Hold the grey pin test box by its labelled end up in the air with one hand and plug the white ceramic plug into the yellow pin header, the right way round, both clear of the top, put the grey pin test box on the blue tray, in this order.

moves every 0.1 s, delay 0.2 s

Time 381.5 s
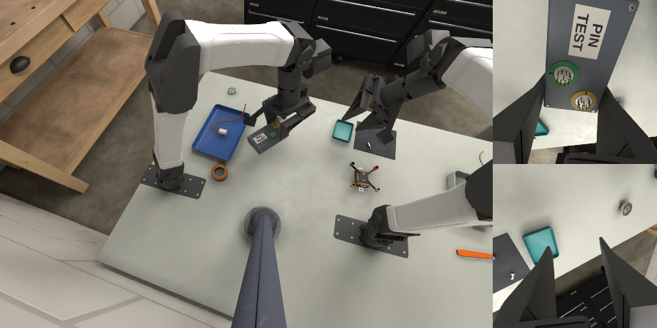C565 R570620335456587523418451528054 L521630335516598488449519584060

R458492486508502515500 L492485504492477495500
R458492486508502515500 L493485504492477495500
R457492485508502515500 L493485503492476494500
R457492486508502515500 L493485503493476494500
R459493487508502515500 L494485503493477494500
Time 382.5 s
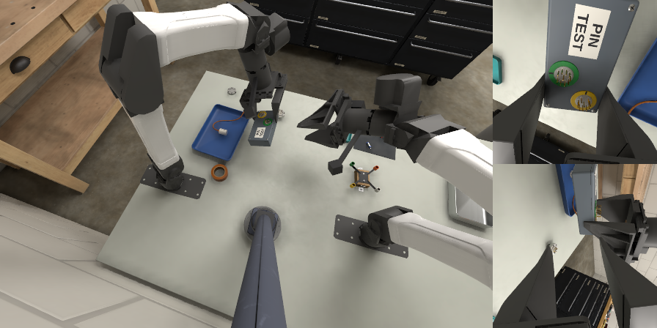C565 R534613325427551546451414516054 L514622341535593487411537525060

R485498494
L501492499498495496500
R498500498501500501500 L502493498
hold
hold
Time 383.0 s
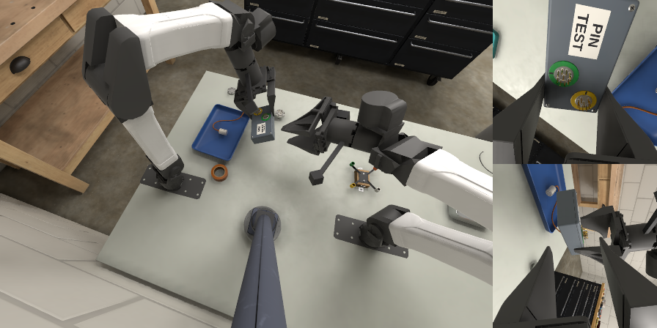C565 R524611321423539550462408512054 L512620342540591490409541505060

R494503503499500501500
R489507508498500502500
R484512512496499502500
R481514515496499502500
R479512515
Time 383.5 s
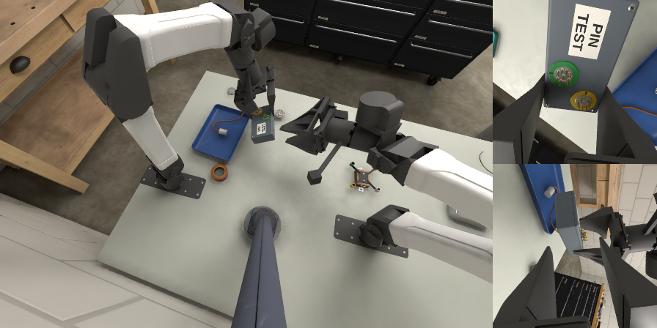C565 R523612322422538550462408512054 L512620342540591490409541505060

R478507516
R478503516
R479502516
R482502513
R485502511
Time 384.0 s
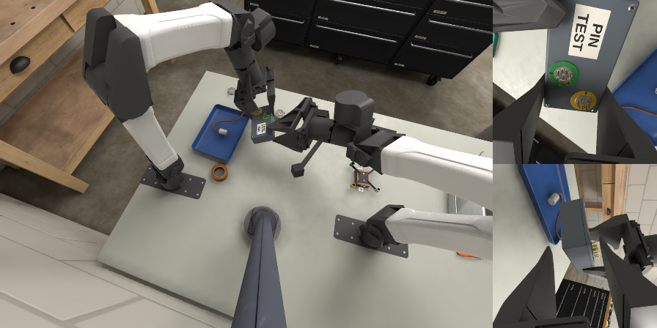C565 R515618328421540547463408516054 L512620342540591490409541505060

R490500508501501501500
hold
hold
R497495503502500501460
R497496503502500501460
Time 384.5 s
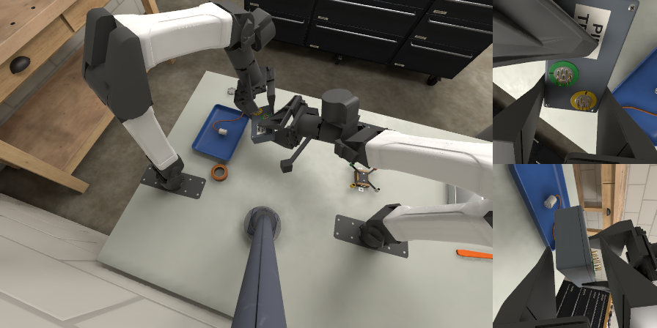C565 R510620331421540547464408516054 L512620342540591490409541504060

R497496503501500501460
R497496503501500501472
hold
hold
L503493498499499496515
hold
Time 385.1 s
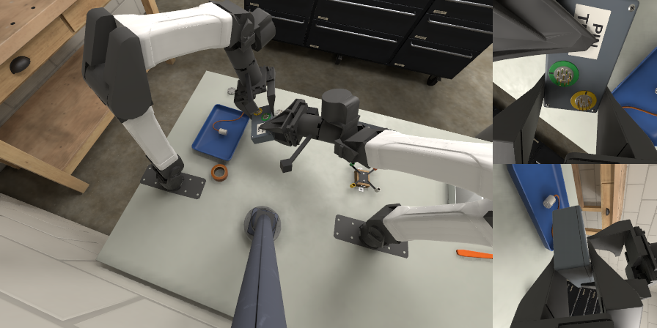C565 R510620331421539548464408516028 L512620342540591490409541504060

hold
R497495503
L497488501500499498500
L489476504500499499500
L477470508501498501467
